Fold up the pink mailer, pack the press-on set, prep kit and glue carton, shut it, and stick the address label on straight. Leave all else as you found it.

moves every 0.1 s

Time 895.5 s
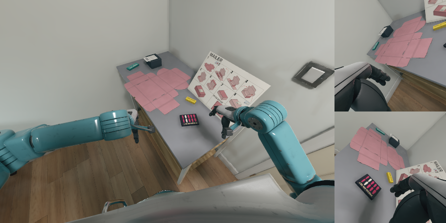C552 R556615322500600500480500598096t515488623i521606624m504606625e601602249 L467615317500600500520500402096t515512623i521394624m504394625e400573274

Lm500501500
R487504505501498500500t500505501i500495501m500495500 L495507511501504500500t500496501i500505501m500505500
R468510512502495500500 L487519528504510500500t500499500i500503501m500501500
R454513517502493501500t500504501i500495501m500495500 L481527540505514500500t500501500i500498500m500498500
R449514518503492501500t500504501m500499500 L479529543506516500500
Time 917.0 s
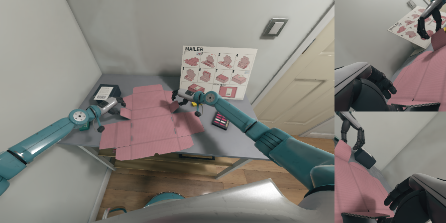C552 R512631373460586531431450552025t515526624i521566626m504567625e587593288 L437631358526586544456551426025t515473625i521434626m504433626e390581256

R472487493504500506500e494504499 L529488503506500496500e501493509
R470494492504500506500 L531493504506500496500e506498510
R468502492504500505500t501502500 L533502504505500497500t500500499e514509509
R468510492503500504500 L532509505504500498500
R471517493 L529516505
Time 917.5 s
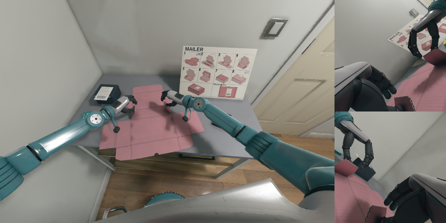C552 R496631369453580536436440548025t514527625i521566626m504567625e580597287 L454631361530580552459560431025t514474624i521434626m504433626e395582260

R476521495501500501500 L524521505501500499500
R485519497t502501500 L516519503t501499500
R493516498 L506517500
R498510500 L502511500
R499505500t501499500
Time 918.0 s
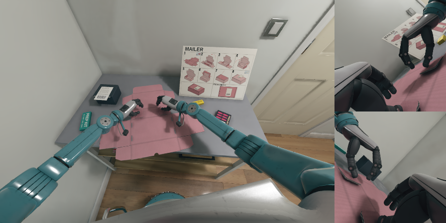C552 R490638369452580537436440548022t516530624i521566626m504567625e572600286 L460638362531580552459560431023t515472624i521434626m504433626e409596257

R499497500499500499500 L500495501500500501500
R499488500 L501486500499501501500e486489505
R500481500t501497500 L500480500t501502501e493498497
R501479499499500499500t500497500 L500480499499500500500
R501479499 L500480499499499501500
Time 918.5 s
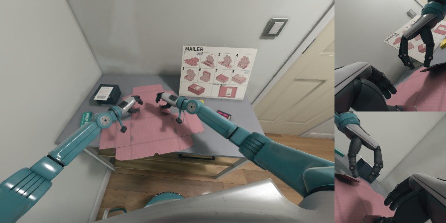C552 R490630368453581535435442549026t516526624i521566626m504567625e575598287 L460630362530581551458559431025t515474625i521434626m504433626e407594257

R505480496499500499500t500499500 L498481494498499501500
R516482481499500498500t500501500 L491482477498500501500
R528485467499500498500 L485484460t500499500
R535491459499500499500 L483490449499500501500
R536497457499500499500 L483497446498500501500
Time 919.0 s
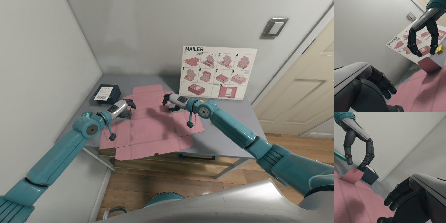C552 R503623354456583534434444550025t516526624i521566626m504567625e588601277 L453623344528583549458556429025t516473625i521434626m504433626e401598242

R537502457499500499500 L482502446
R538504457 L481505446
R539508458499499500500 L480508446499500500500
R539512460 L479512448
R540515461 L478515449
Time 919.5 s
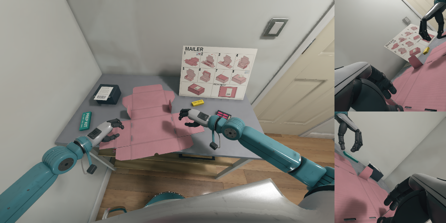C552 R523627332456584533433445550025t516527624i521566626m504567625e610593258 L443627316527584547458555428025t516473625i521434626m504433626e388593215

R536519464 L480520453
R527526471 L486526463
R517528480 L492528475
R508517491 L496517488
R503505498500500499500
